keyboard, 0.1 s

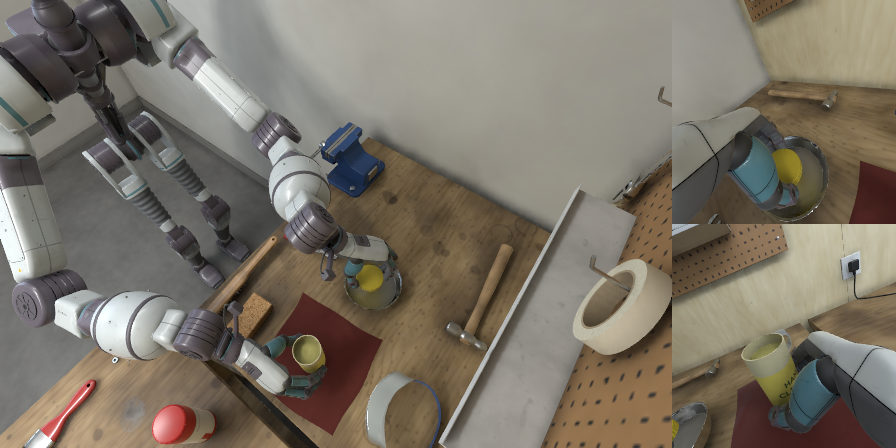R -80 846 152, 71 62 34, 43 0 -90, 51, tips 22 21 153, 30 92 154, 6 94 154. L 63 829 339, 7 98 -19, -94 0 -33, 59, tips 21 -19 153, 30 -98 155, 6 -99 154. Camera 1812, -2 86 52, 100 3 0

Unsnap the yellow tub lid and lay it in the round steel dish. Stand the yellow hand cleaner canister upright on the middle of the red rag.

R> f4 x15 thumb 0 -1 1 L> f8 x15
